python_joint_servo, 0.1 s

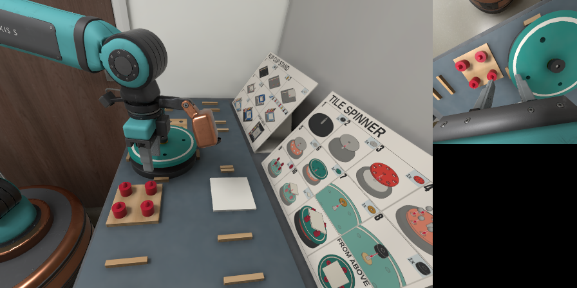R joints 36 5 94 0 81 -5, 582 -382 104, 0 1 -100, 52 85 1, 44. Base. Camera 526 -763 422, 42 69 -59, 88 -46 7
arm.servo_j([0.636, 0.084, 1.640, 0.008, 1.416, -0.090])
arm.gripper.move(0.044)
base.move(0.000, 0.000, 0.000)

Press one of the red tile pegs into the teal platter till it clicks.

arm.servo_j([0.675, 0.092, 1.660, -0.003, 1.383, -0.311])
